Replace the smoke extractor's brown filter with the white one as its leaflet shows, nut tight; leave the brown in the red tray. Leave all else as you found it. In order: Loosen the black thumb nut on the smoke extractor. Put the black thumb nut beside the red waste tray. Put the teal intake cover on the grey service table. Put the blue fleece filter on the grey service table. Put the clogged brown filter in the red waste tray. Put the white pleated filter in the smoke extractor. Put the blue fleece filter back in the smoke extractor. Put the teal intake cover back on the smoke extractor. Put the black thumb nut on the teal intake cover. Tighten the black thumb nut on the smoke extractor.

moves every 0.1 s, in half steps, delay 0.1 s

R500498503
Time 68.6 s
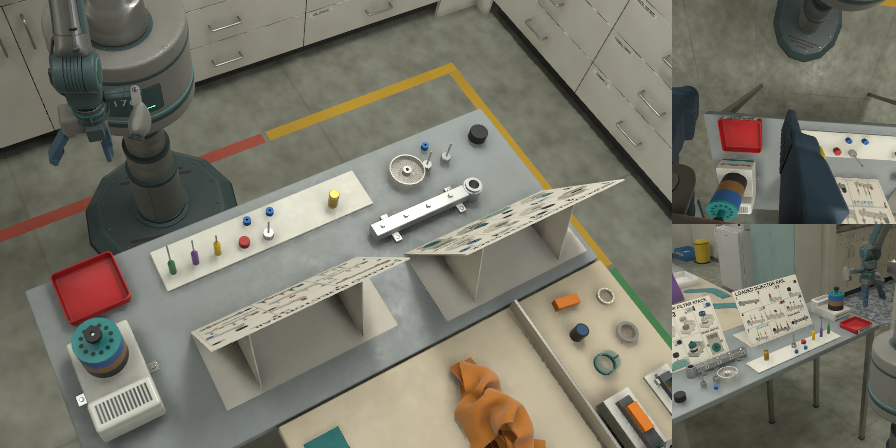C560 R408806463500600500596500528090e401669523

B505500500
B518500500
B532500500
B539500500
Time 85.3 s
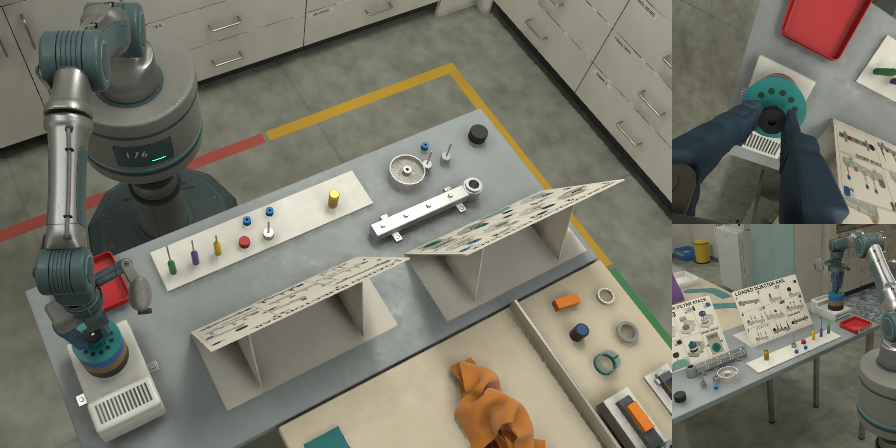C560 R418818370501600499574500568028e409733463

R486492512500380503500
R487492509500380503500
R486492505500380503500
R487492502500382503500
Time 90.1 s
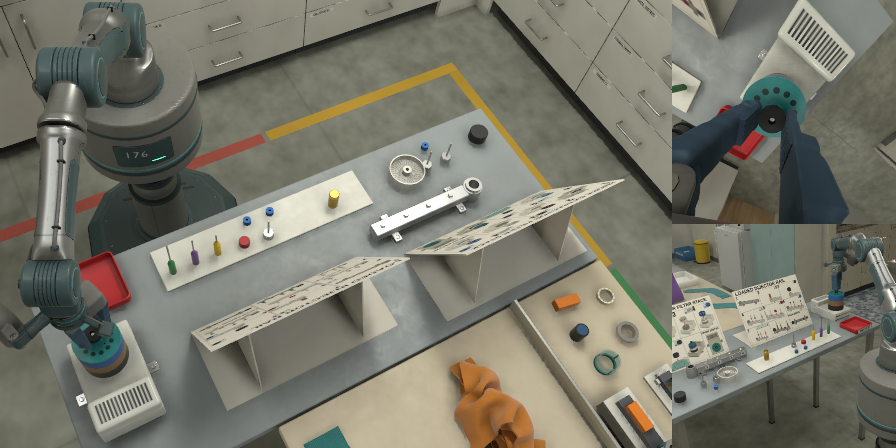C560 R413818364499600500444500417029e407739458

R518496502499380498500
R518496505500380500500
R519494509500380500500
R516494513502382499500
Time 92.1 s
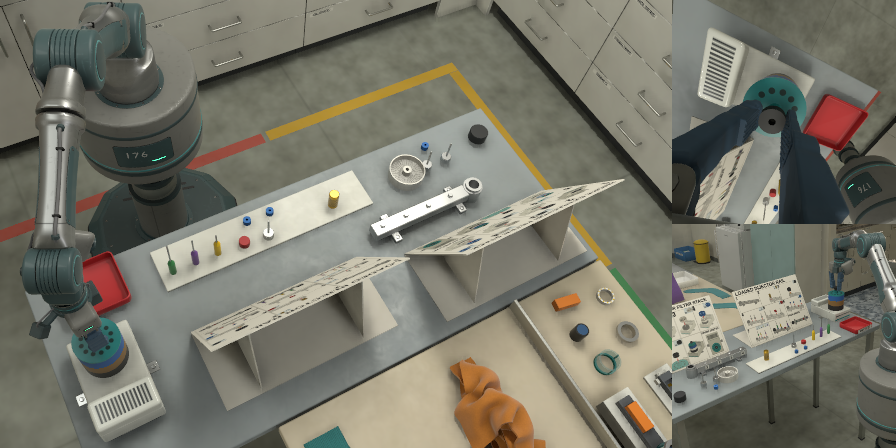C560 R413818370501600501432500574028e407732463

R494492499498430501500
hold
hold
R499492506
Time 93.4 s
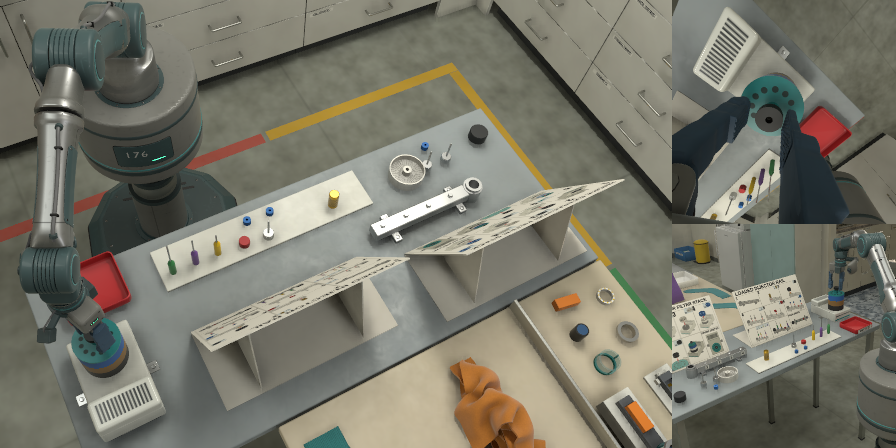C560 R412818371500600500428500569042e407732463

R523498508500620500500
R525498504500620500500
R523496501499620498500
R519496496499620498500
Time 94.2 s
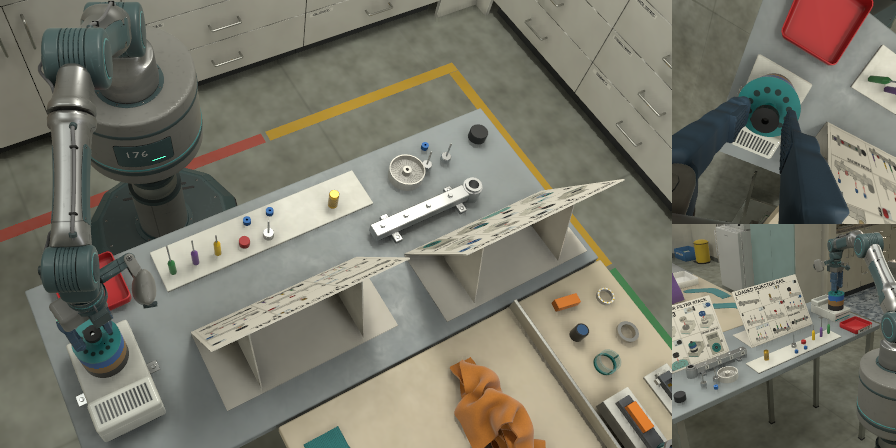C560 R420818370500600500583500555042e410733463

R502498482497618500500
R497496482498618501500
R493498483500620500500
R489498484499620498500
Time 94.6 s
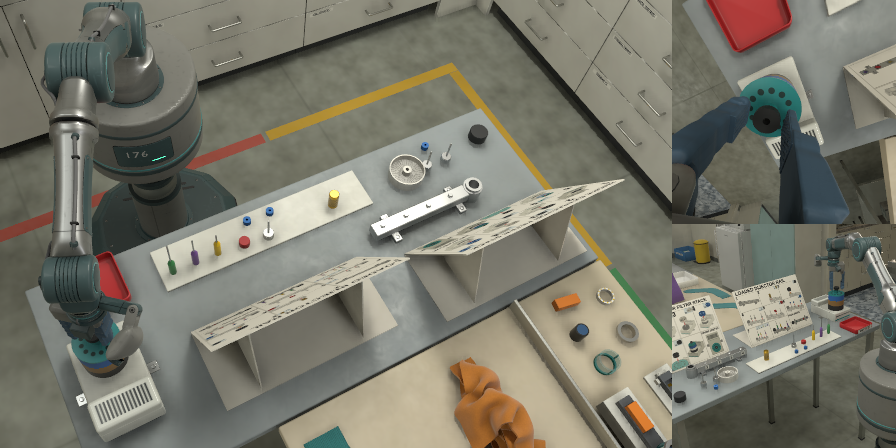C560 R420818366500600500595500470042e411738459

R485498489498618501500
R483496493498618501500
R481498497498620501500
R478498500500620500500
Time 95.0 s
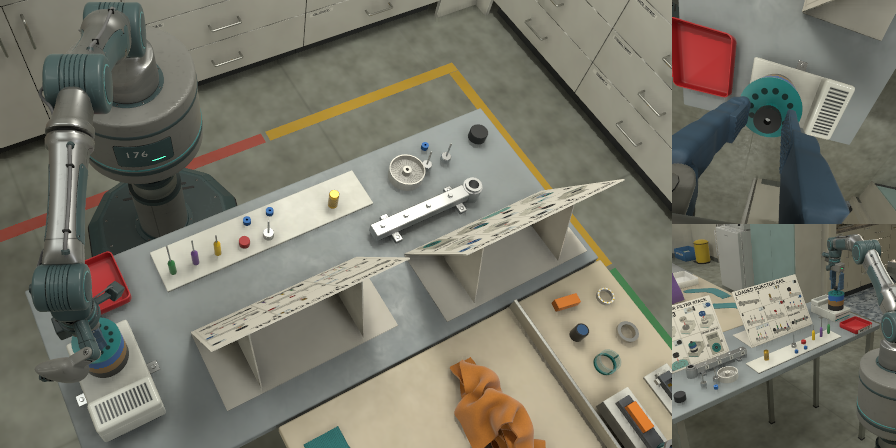C560 R417818363500600500536500407042e409741457

R479498505500618500500
R481498511500618500500
R488496518500620500500
R496496522501612502460
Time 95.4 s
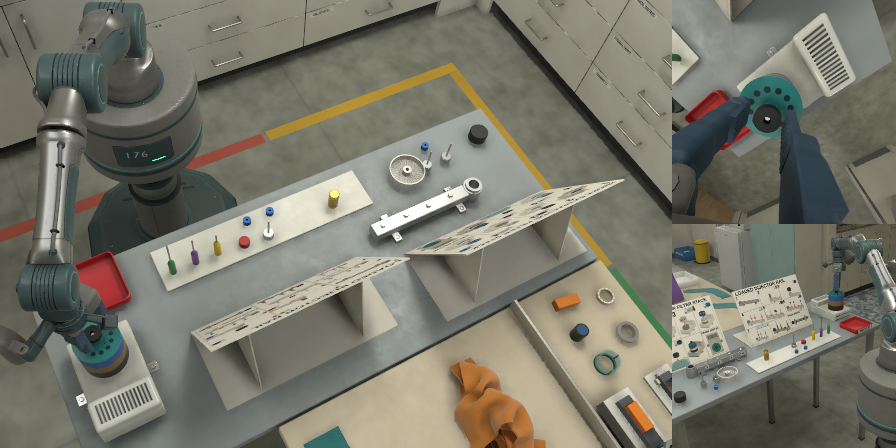C560 R413818363501600500449500414042e407740457

R500496517501570502460
R500498507500524500460
R501496504500502500469
R501496502500490500500
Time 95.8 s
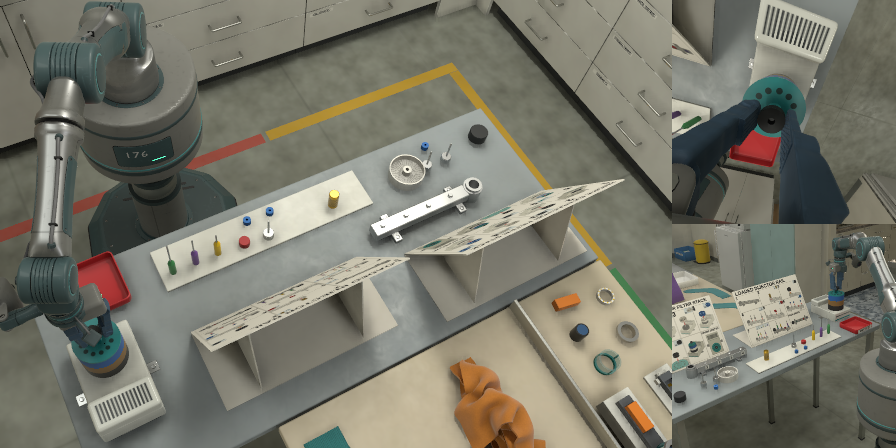C560 R412818366500600500412500452030e407737459

R506496498500450500500
R511496495500406500500
R515496497500384500500
R516494499500380500500
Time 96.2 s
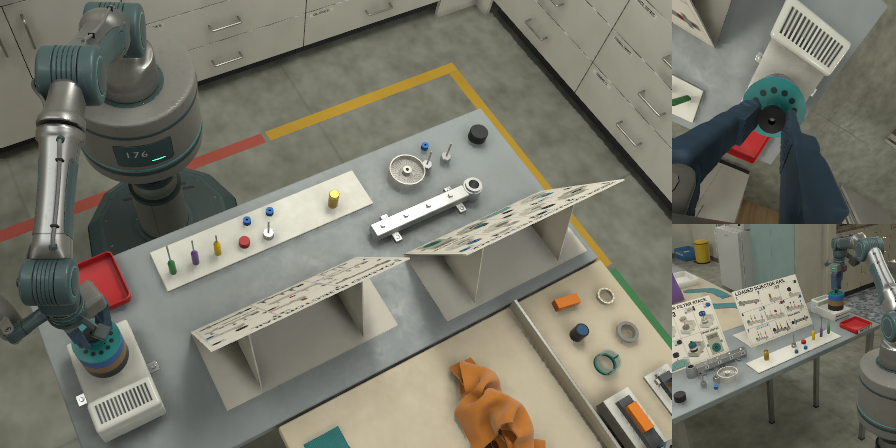C560 R413818364500600500435500424030e407738459

R518494502500380500500
R519494506500380500500
R517494510500380500500
R516494513502382499500
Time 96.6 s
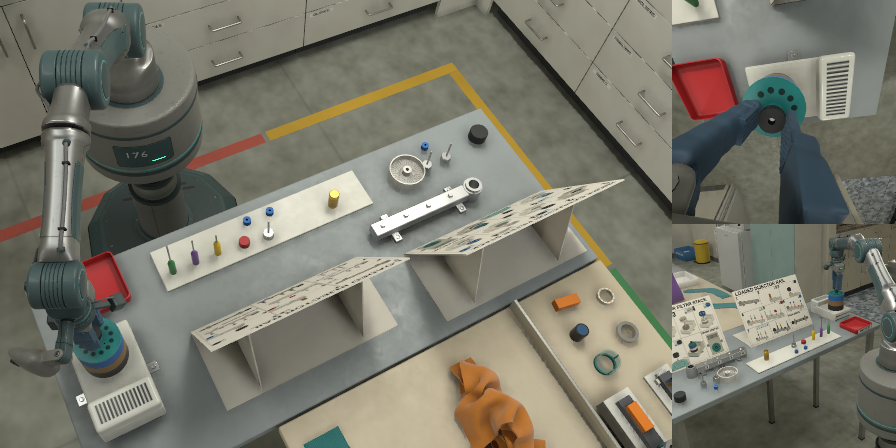C560 R416818363499600500519500402030e409739458

R514494517502382499500
R511494519502382499500
R508494521502382499500
R506494523501380502500
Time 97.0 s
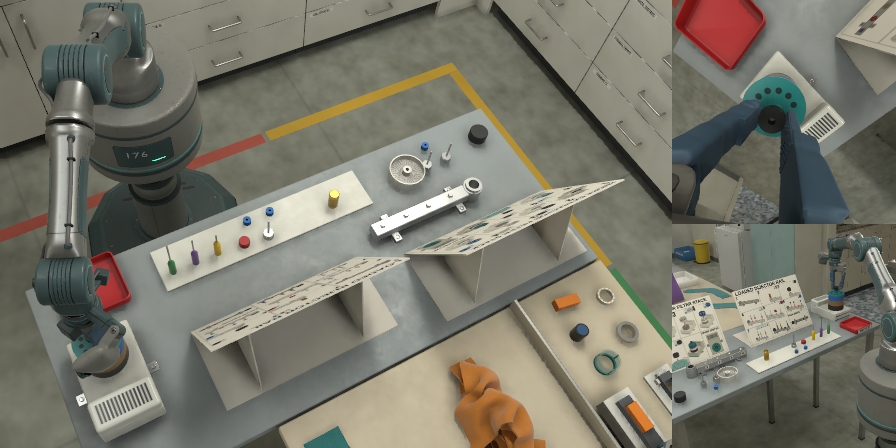C560 R419818365500600499588500453029e410737460

R502494523501380502500
R498492521503382500500
R494492519503382500500
R493492517500380500500
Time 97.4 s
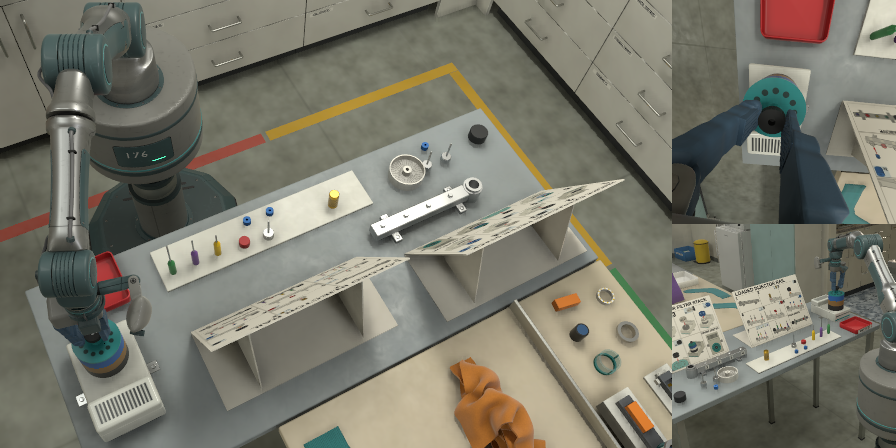C560 R419818369500600500592500540029e410734462

R490492514500380500500
R489492512501382502500
R487492509500382503500
R487492506498380501500
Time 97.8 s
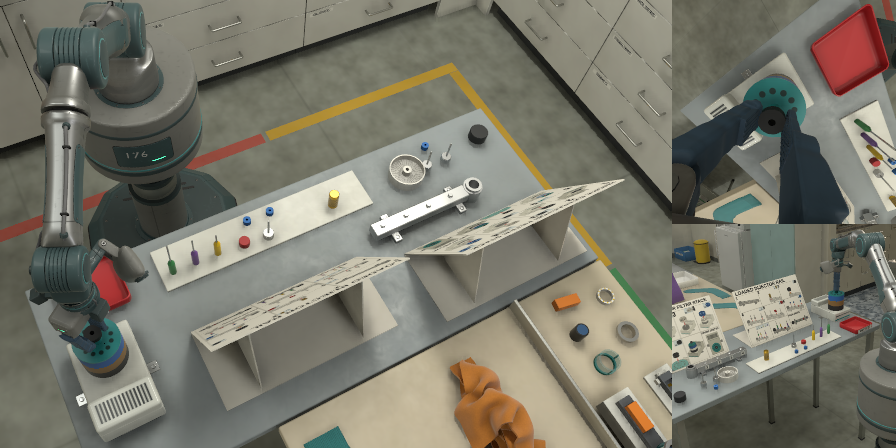C560 R416818371501600500526500597028e408732463

R487492502498380501500
R487492499498382501500
R490492497498382501500
R492490496498388501500
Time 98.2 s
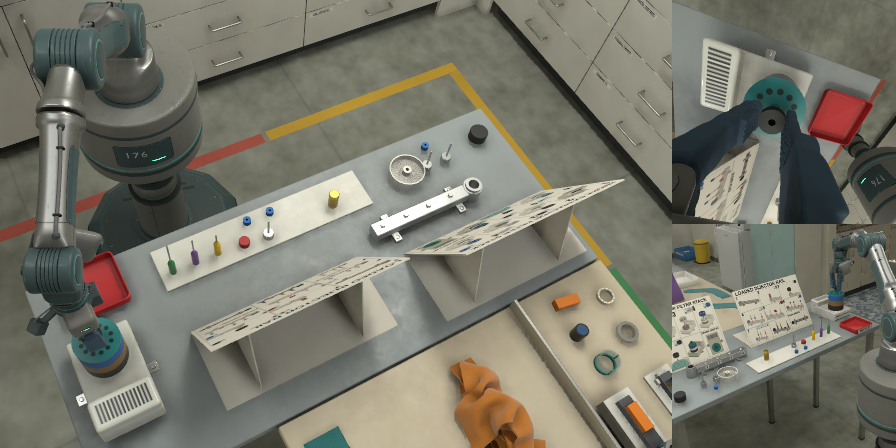C560 R413818370501600501441500581028e407732463

R496490498498428501500
hold
hold
hold
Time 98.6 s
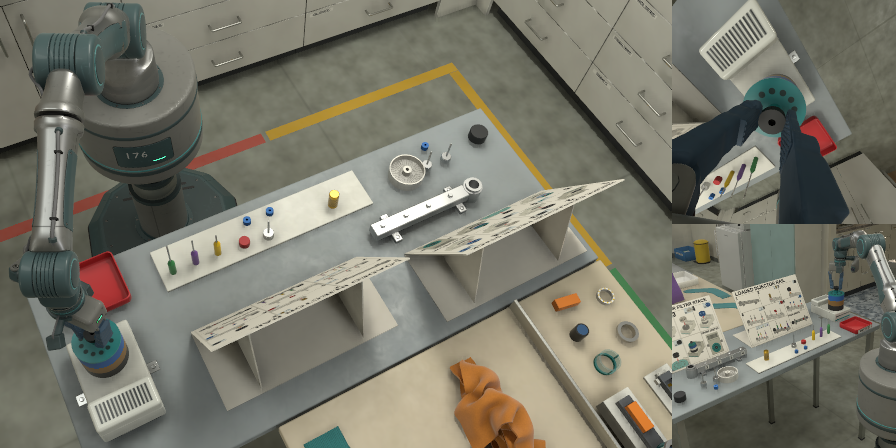C560 R412818369500600501408500539028e407734462

R500492507500500500515
hold
R501492504
hold
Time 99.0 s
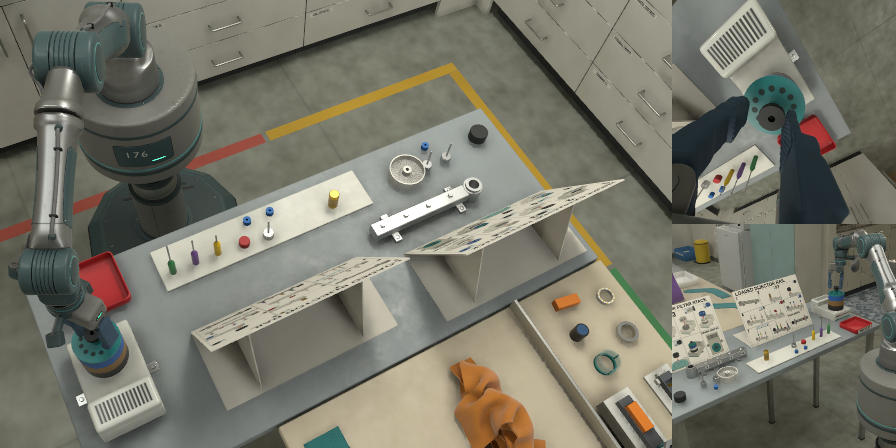C560 R412817369500600501408500539043e407733462

R502502506500528500500
R500502517500574500500
R504500524498608501500
R514498520500618500500
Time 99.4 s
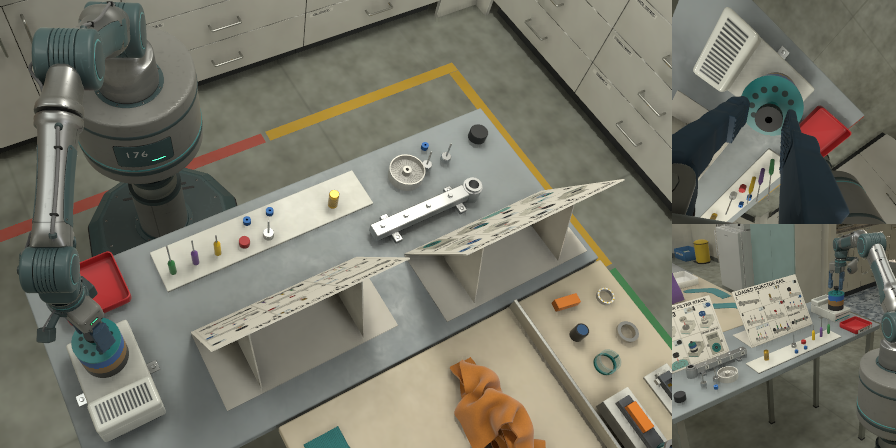C560 R412818371500600500428500569043e407732463

R521498512500620500500
R523498506500620500500
R523498501499620498500
R520496498499618498500
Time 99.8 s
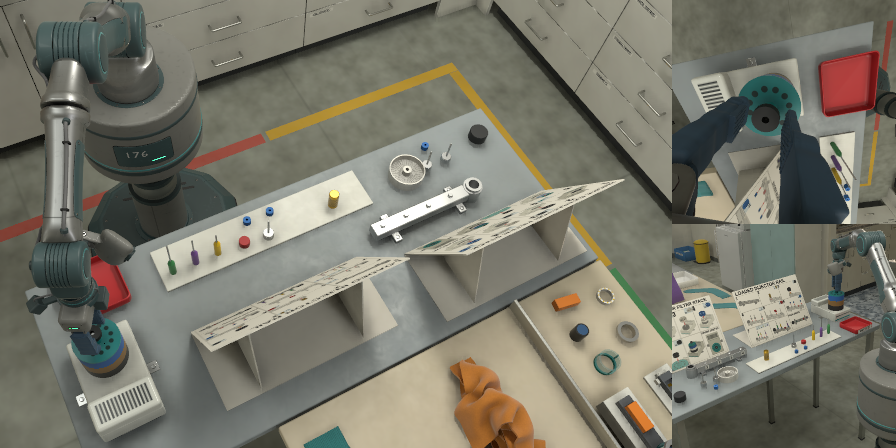C560 R416818373500600500509500600043e408730465

R518496495499618498500
R518498490500620500500
R515500487500620500500
R512498482499618498500
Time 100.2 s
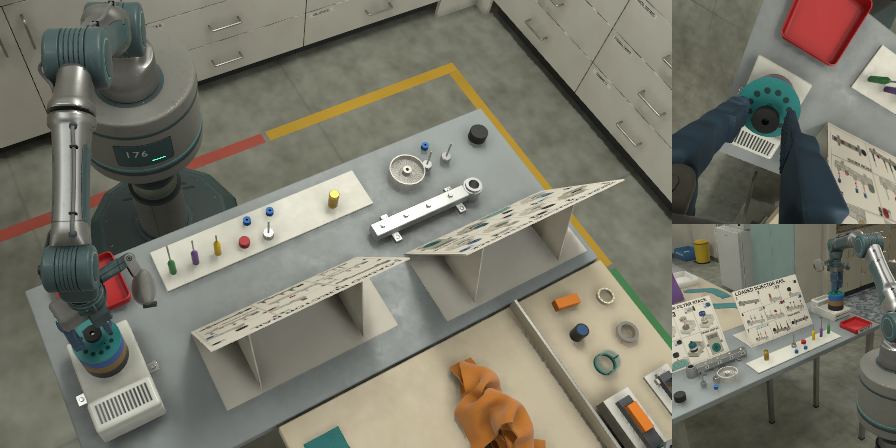C560 R420818371500600501584500555043e410732463

R505496482499618498500
R499496481499620498500
R495498482498620501500
R490498482498620501500
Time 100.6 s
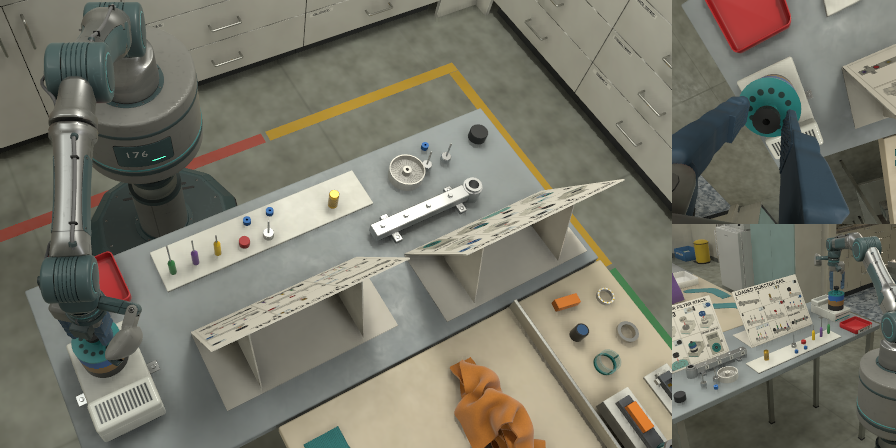C560 R420818366500600500595500469043e411737460

R488498486498618501500
R483498490500618500500
R481496494500620500500
R480498499498620501500
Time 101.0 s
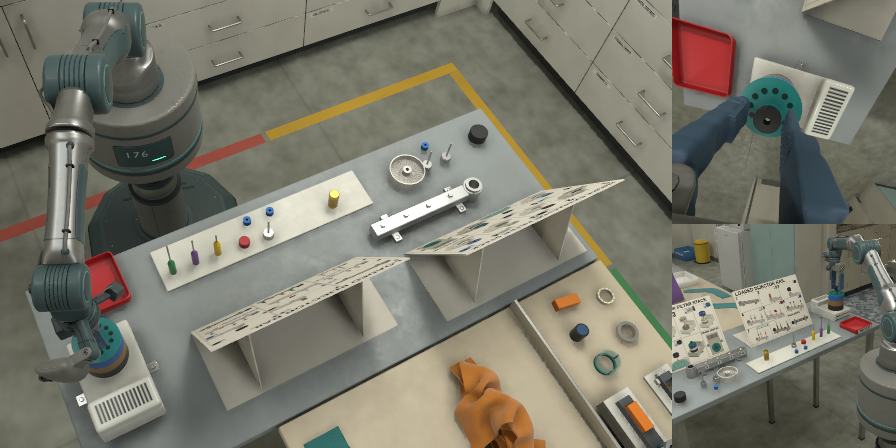C560 R417818363500600501536500407043e409741457

R479498505498618501500
R480496509500618500500
R483496514500620500500
R492498520500620500500
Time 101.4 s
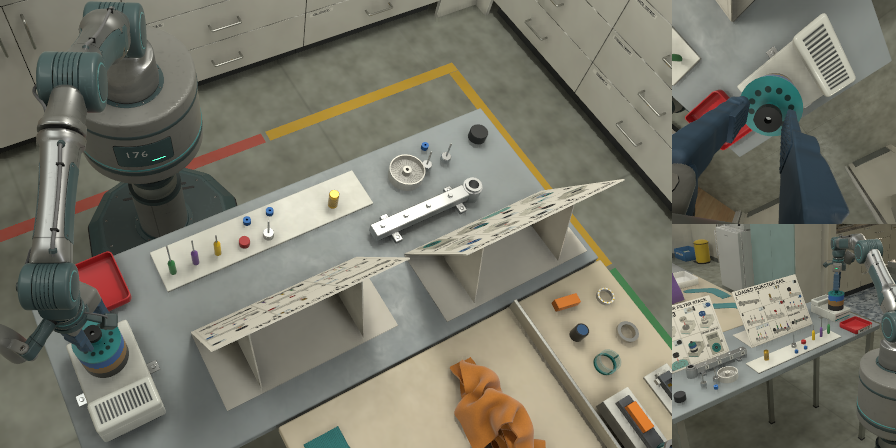C560 R413818363500600500449500414043e407741457

R498496518501592502460
R501496512501544502460
R501496504500510500460
R501496504500500500464
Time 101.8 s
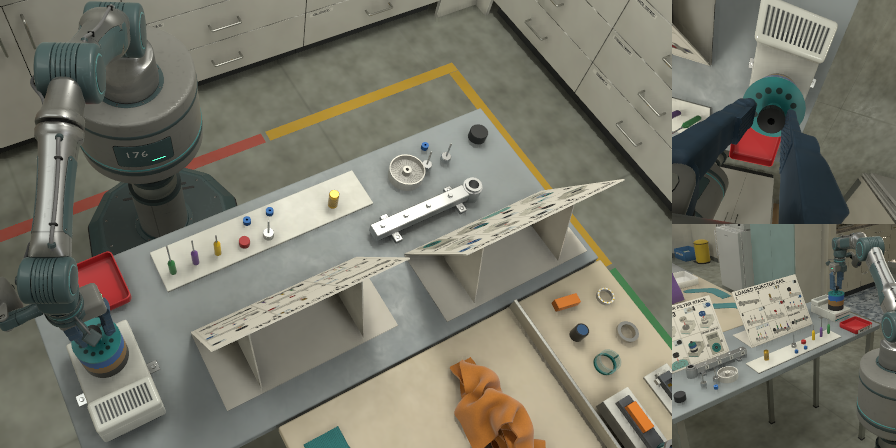C560 R412818366500600500412500452030e407737459

hold
hold
R503496500500472500500
R508496497500426500500
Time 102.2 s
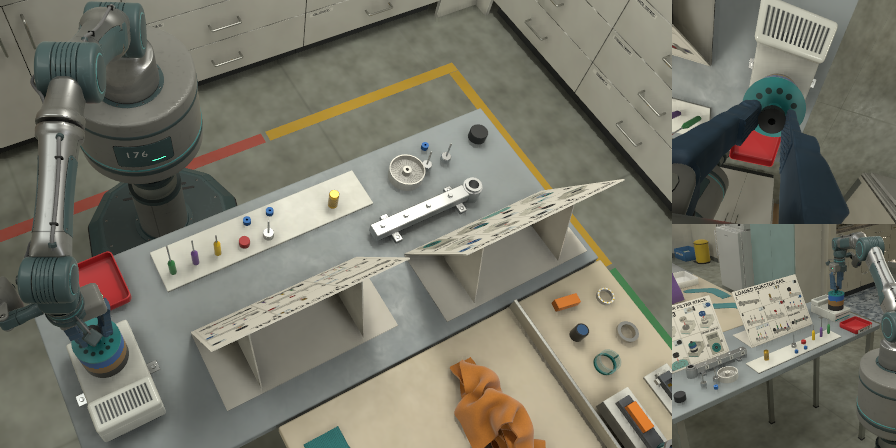C560 R412818366500600500413500450029e407737460

R512496496500392500500
R515494497500382500500
R517494500500380500500
R518494505500380500500
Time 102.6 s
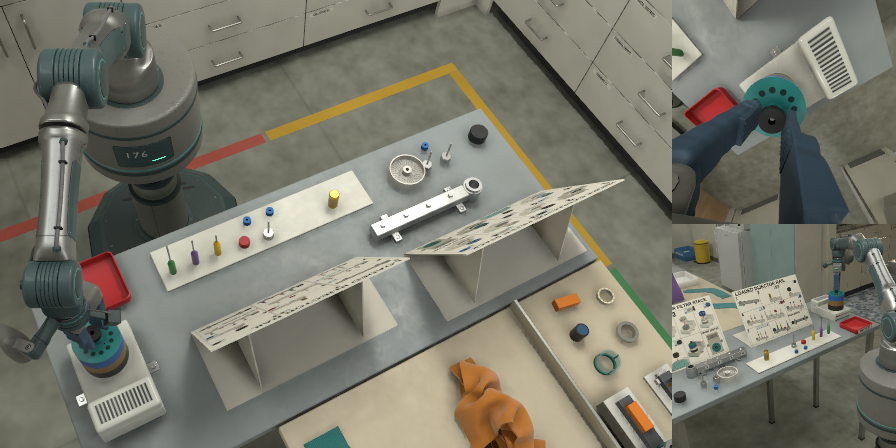C560 R414818364499600500474500403029e408739458

R517494507502380499500
R518494512502380499500
R515494514502382499500
R513494518500382500500
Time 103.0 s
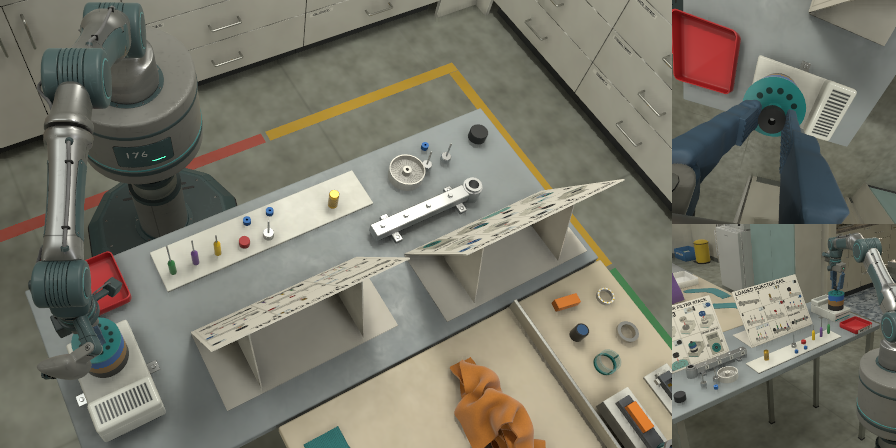C560 R417818364500600500560500420029e409739458

R509494520500382500500
R508494521502380499500
R502492520503380500500
R499492520501382502500
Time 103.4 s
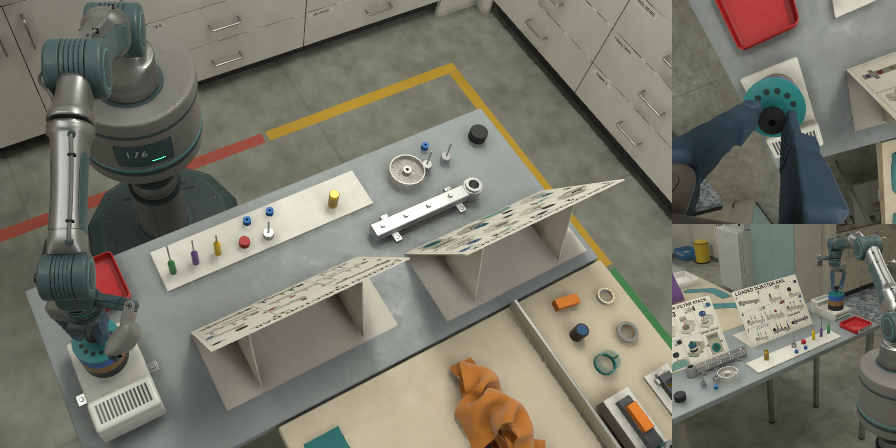C560 R419818367500600499600500497028e410736461

R497492519501382502500
R494492519501380502500
R491492516501380502500
R488492514501382502500
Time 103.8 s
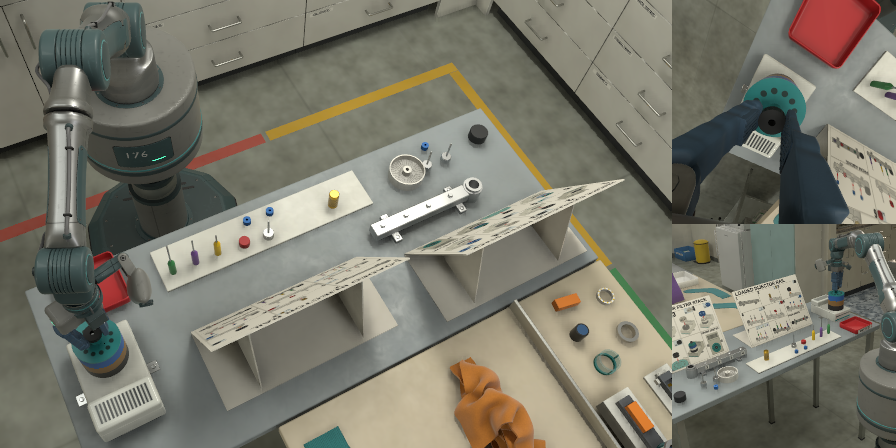C560 R418818370501600500565500576028e409732463

R488492511500382503500
R487496506501382502500
R487498502501380502500
R487498499500380500500
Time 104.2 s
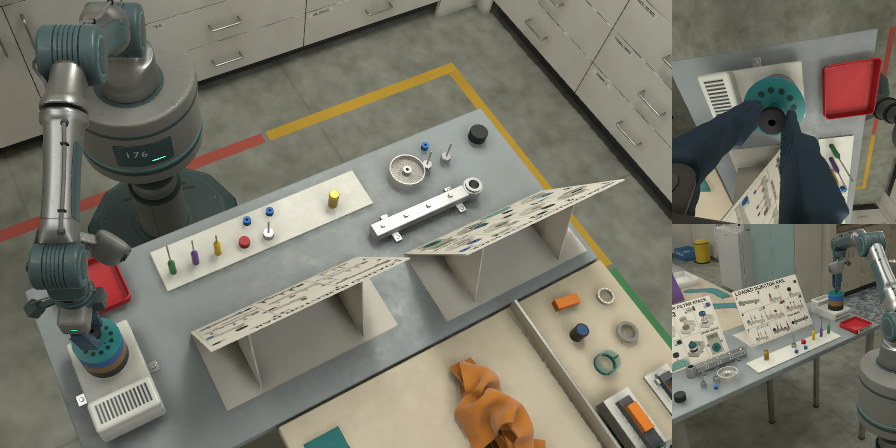C560 R415817371500600500482500598028e408731464

R489498498500380500500
R491498494501382502500
R495498496501408502500
R498498501500454503500
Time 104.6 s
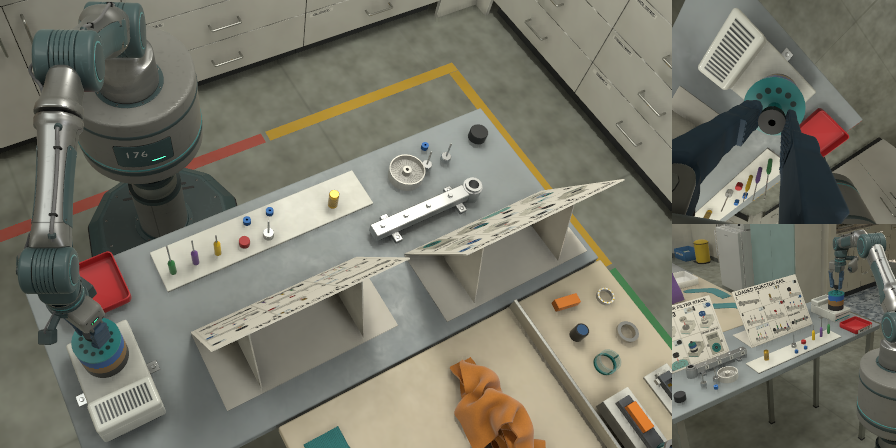C560 R412817369501600501413500549028e407733463

R501498504498488501500
hold
hold
R501470509
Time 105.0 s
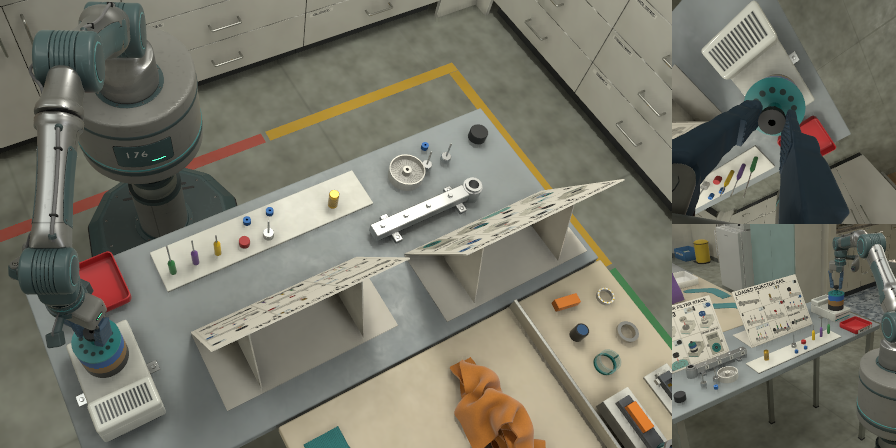C560 R412817369500600500408500539028e407733462

R501446512500504500500
R503440522500522500500
R507458531502544499500
R511474541502570499500
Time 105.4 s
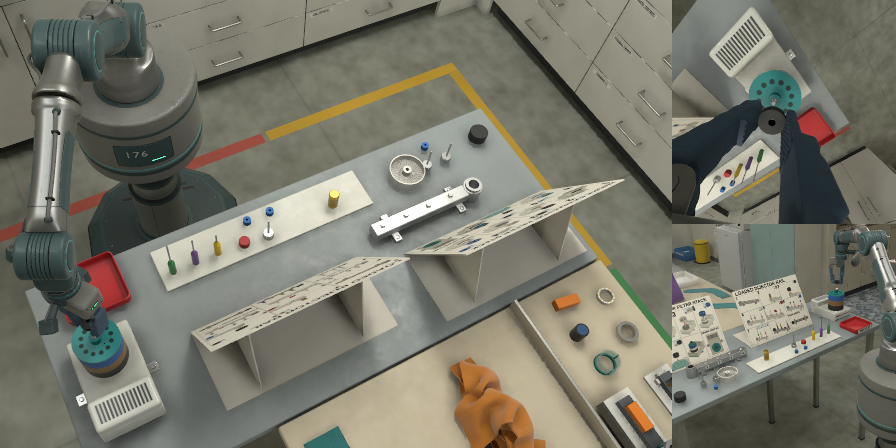C560 R412807372500600500413500549028e407730465

R511486551500590500500
R511492558500598500500
R512494560502600499500
R514496561502600499500
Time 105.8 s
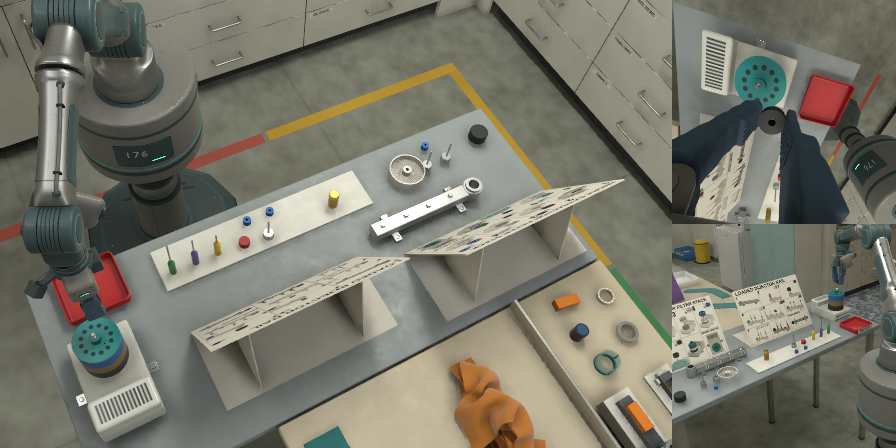C560 R414805382500600499462500592028e407720474

R512498562502600499500
R512496562502600499500
R512496562502600499500
R512500560500600500500
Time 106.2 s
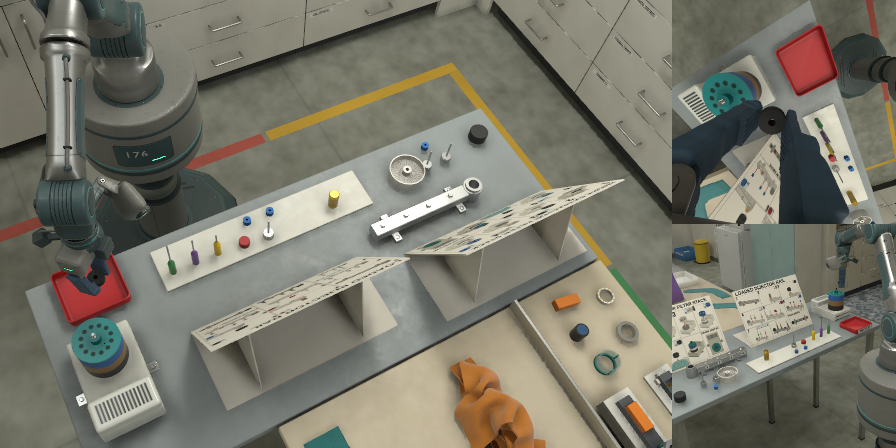C560 R417805395500600500535500594028e408712484

R511504558500602500500
R512508555500602500500
R511512551500600500500
R509518548500600500500
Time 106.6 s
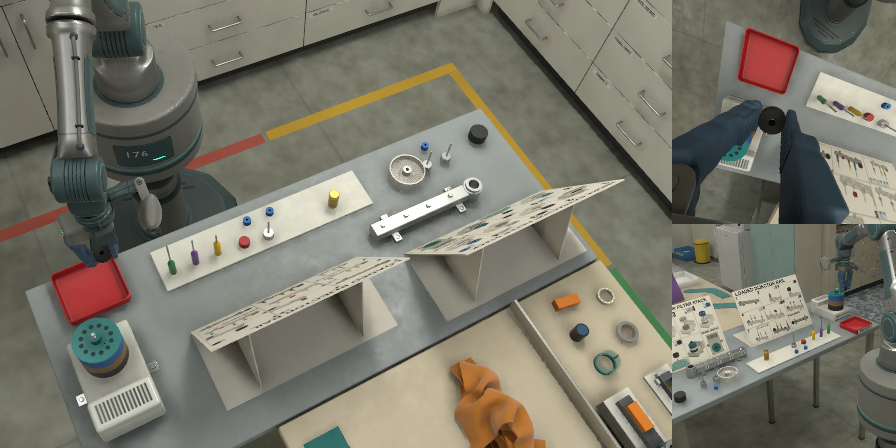C560 R419807407500600500590500543028e408706493

R509524545499600498500
R509530540499600498500
R508536539500594500500
R506546537500568500500
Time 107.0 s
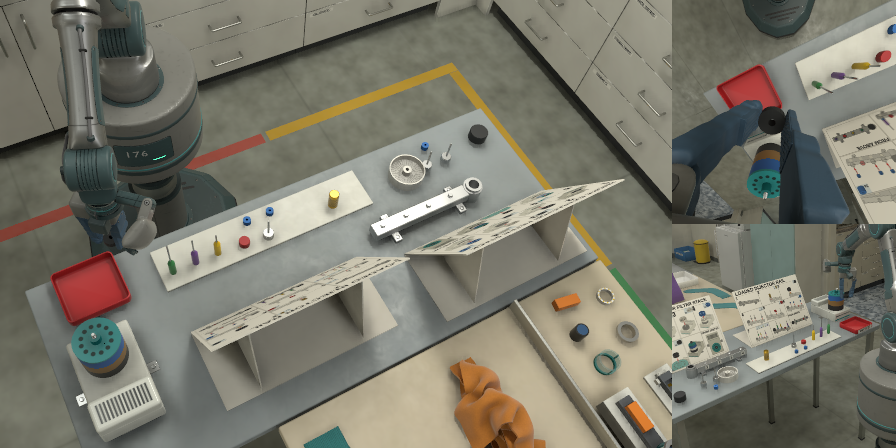C560 R421813416500600500596500471028e409704498

R505558535500538500500
R506570533500516500500
R507578527
R505582521
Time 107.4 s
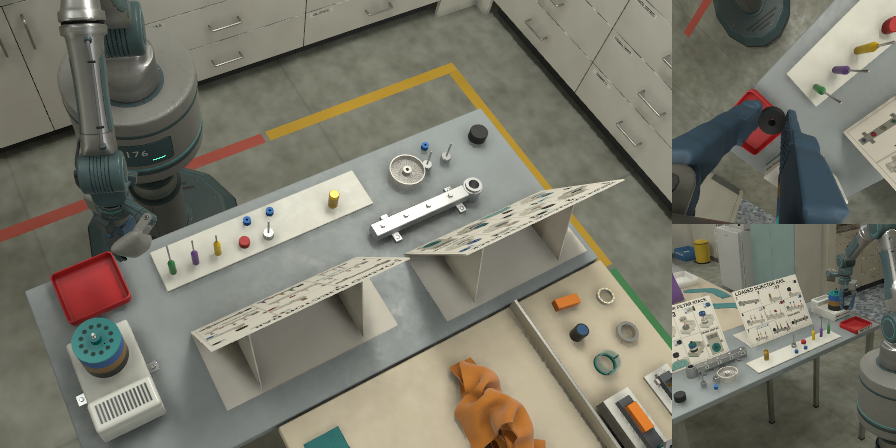C560 R422827423500600500585500447028e410704497

R501582516
R500582510
R500582507
R501580504
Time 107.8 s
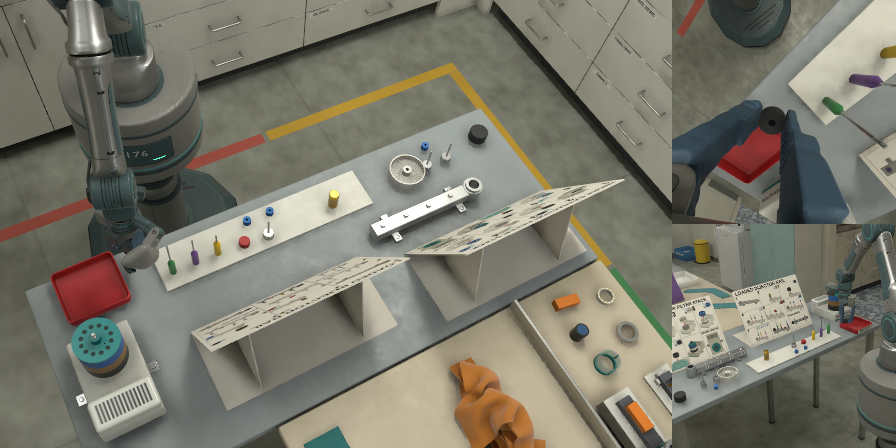C560 R423846425500600501585500447028e412709489

R500572503
R500550503
R500530503
hold
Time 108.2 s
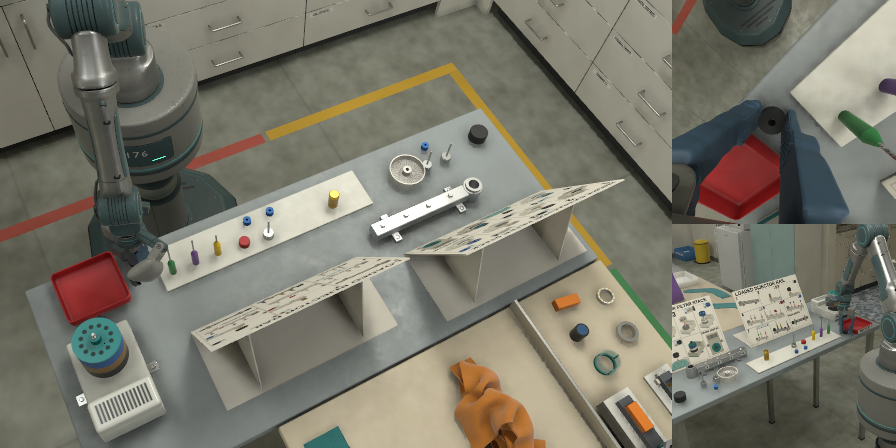C560 R423860425500600500585500447028e413717479

R500502503
hold
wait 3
R500498500
R499500498
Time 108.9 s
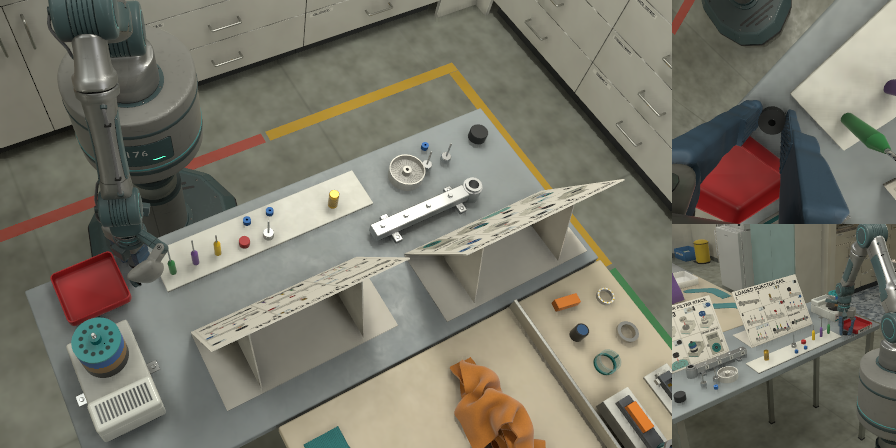C560 R423861426500600500585500447028e414717478

hold
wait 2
R500500503500500500514
hold
hold
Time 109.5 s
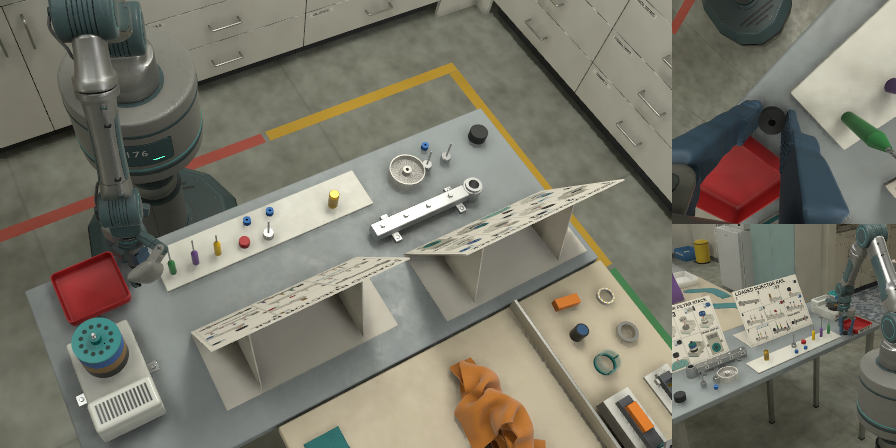C560 R423861425500600500585500447028e414718478

hold
hold
hold
R501498502
R504496499
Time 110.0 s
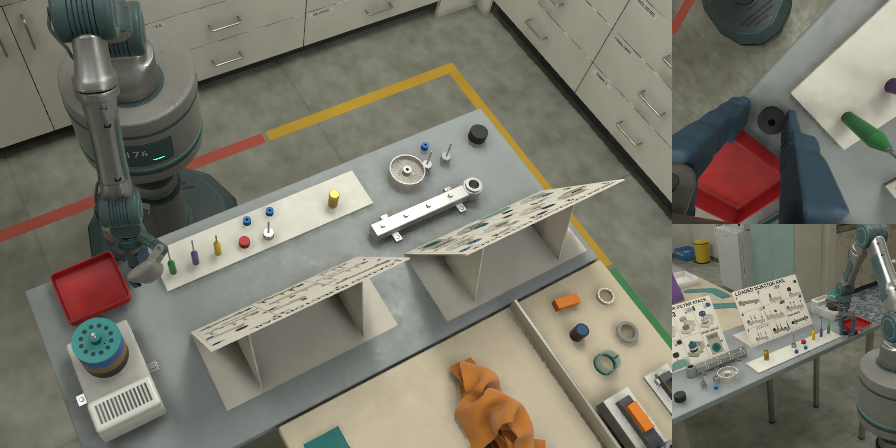C560 R423861425500600500585500447042e414718478

R506494498
hold
hold
hold
R498468501500500500491
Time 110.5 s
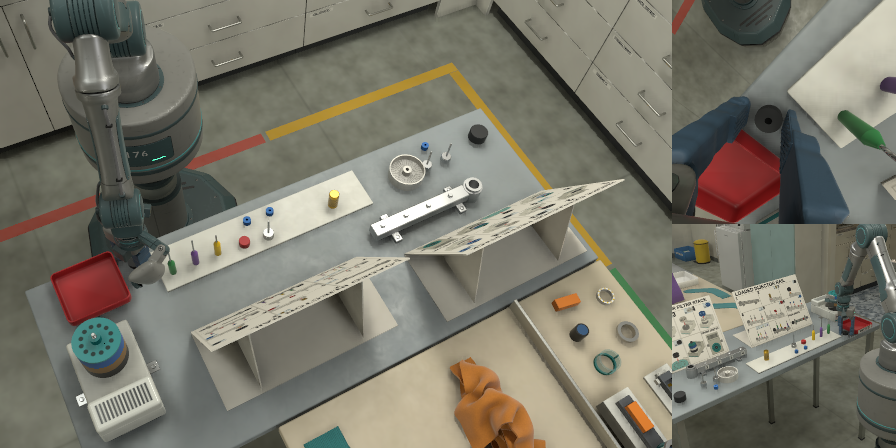C560 R424860425500600500585500447042e414718478

R500436500
R499412496
R498404487
R496402473500500500500
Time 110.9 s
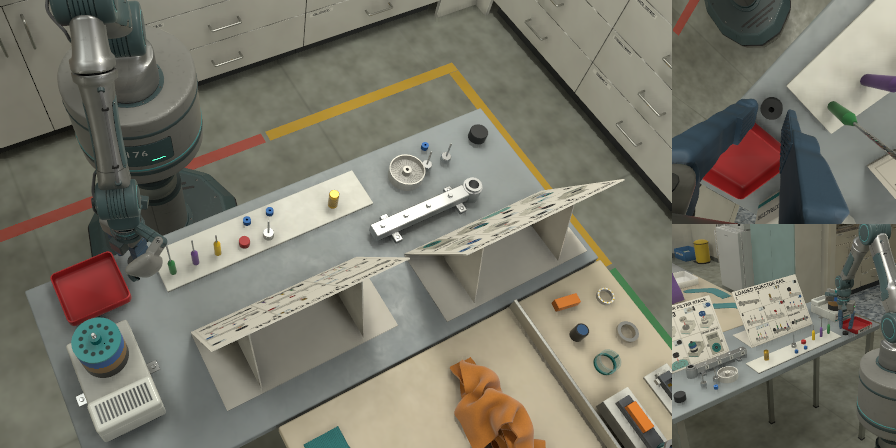C560 R424849424500600500585500447033e413712485

R497404461497496500500
R497412446490484500500
R496420435481472501500
R493430424478466500500
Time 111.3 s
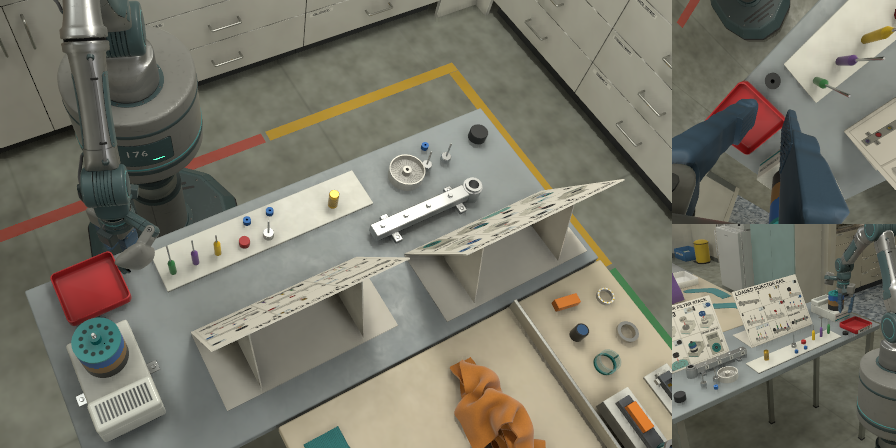C560 R423829416500600497587498452033e410707492

R493438417480466502500
R493446410478468503500
R492450408477470506500
R492452408479470508500
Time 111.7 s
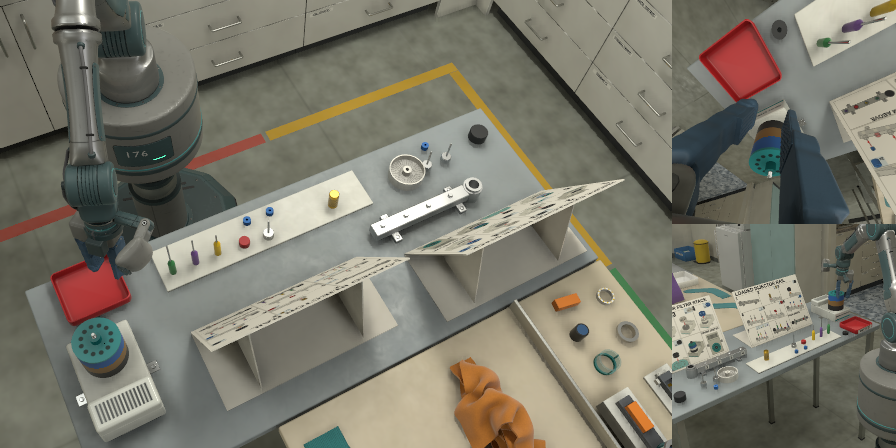C560 R421816398502598482597494476033e409707492

R493454407479470508500
R492466408477470509500
R492484415477472509500
R495514445486482505500
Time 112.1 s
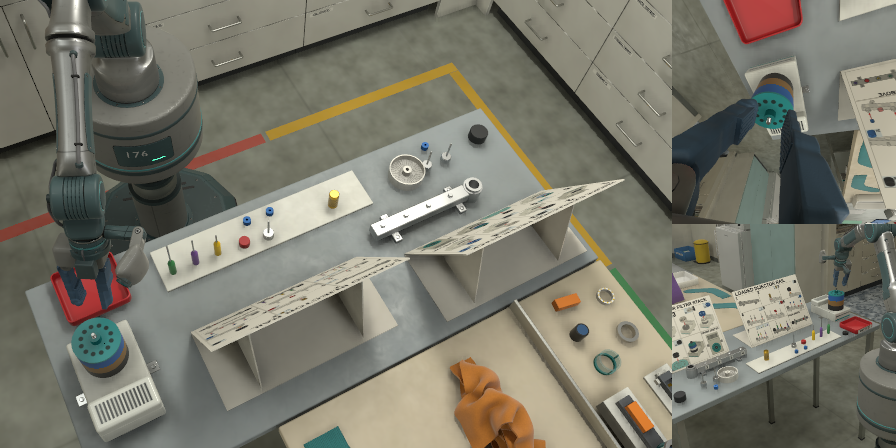C560 R420807377502594467600498499033e409711486

R498538477494494502500
R499530496
hold
hold
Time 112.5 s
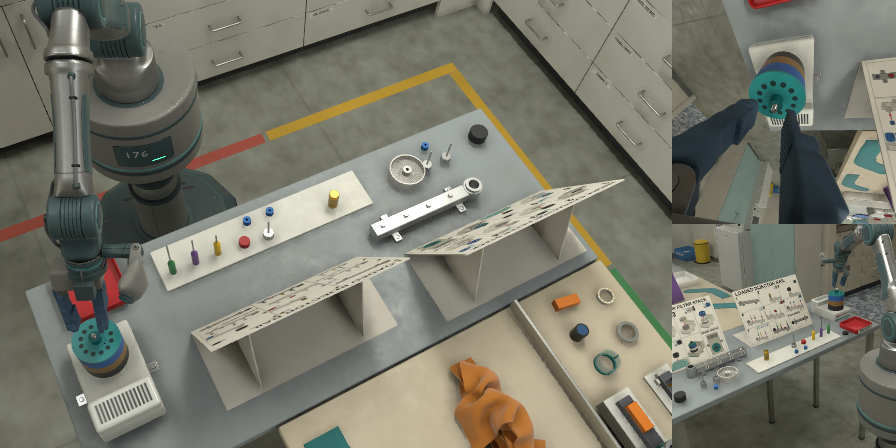C560 R419812369503592462600500507033e408715481

R501498504
hold
hold
R502498503
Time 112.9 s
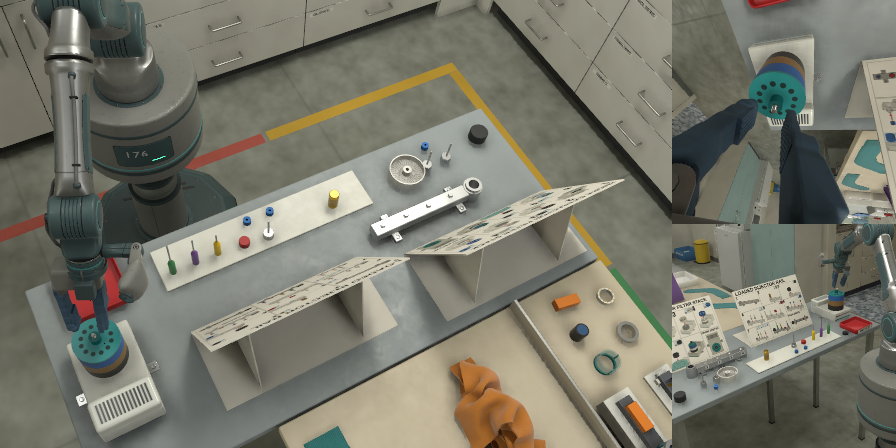C560 R419812369503592462600500507033e408714481

hold
hold
hold
R499508488
R498520477
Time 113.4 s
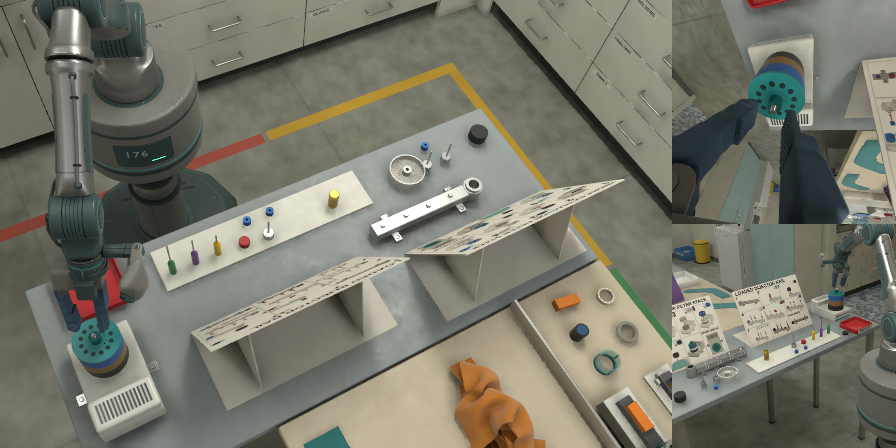C560 R419812370503592462600500507033e409714481

R499534481
R500536493
R497528502
R495516503
